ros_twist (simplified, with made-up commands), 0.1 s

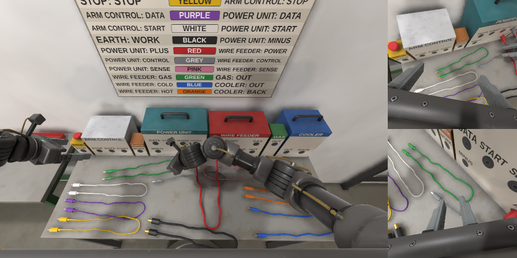R 478 102 134, 28 50 -82, 88 -48 1, 27. L 440 416 315, 50 -28 -82, -48 -88 0, 110. Base. Head 0 51. Camera 126 0 820, 62 0 -78, 0 -100 0

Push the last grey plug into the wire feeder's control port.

right_twist: {linear: {x: -0.031, y: 0.067, z: -0.052}, angular: {x: 0.05, y: 0.00, z: 0.72}}
right_gripper: {position: 0.027}
left_twist: {linear: {x: 0.000, y: 0.000, z: 0.000}, angular: {x: 0.00, y: 0.00, z: 0.00}}
left_gripper: {position: 0.110}
cmd_vel: {linear: {x: 0.000, y: 0.000}, angular: {z: 0.00}}
head: {pan: 0.00, tilt: 0.00}
